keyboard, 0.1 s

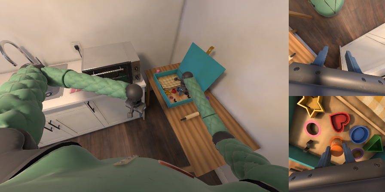R 344 802 636, 0 100 0, 45 0 89, 33. L -49 609 318, 0 100 0, -89 0 47, 50. Base. Camera 872, 0 80 60, 100 0 0

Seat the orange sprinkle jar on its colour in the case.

R> f2 x10
